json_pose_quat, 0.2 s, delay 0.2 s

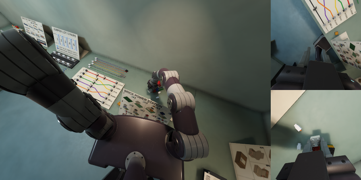R 521 -31 67, -9 8 -99, 69 73 0, 30. L 193 425 400, 0 0 -100, 50 -87 1, 38. Base. Head 12 60. Camera 8 16 927, 49 10 -87, 21 -98 0
{"right": {"position": [0.521, -0.031, 0.067], "rotation": [0.055, -0.368, -0.928, -0.023], "gripper": 0.030}, "left": {"position": [0.193, 0.425, 0.400], "rotation": [0.003, 0.967, 0.256, 0.000], "gripper": 0.038}, "base": [0.000, 0.000, 0.000], "head": [0.208, 1.047]}

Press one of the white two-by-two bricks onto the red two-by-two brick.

{"right": {"position": [0.553, -0.072, 0.062], "rotation": [0.049, -0.472, -0.880, -0.028], "gripper": 0.021}, "left": {"position": [0.193, 0.424, 0.400], "rotation": [0.002, 0.967, 0.256, 0.000]}}
